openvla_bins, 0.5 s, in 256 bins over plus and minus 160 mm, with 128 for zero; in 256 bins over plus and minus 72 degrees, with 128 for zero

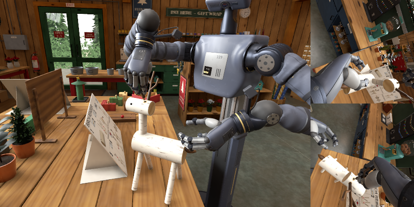R -41 -46 622, 0 80 61, -32 58 -75, 1, tips 15 37 124, 21 52 125, 4 55 126, -13 49 122, -28 50 109. L 97 80 558, -78 -7 62, 46 -73 50, 38, tips 15 -21 124, 24 -74 125, 6 -74 125, -10 -40 66, -22 -40 60. Base. Camera 562, 2 -94 -33

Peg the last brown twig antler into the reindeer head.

129 134 132 129 130 129 0 128 128 128 128 128 128 128 128 128 128 128 128 128 128 128 128 128 128 128 128 128 100 128 128 128 128 128 128 128 128 128 128 128 128 128 128 128 128 128 128
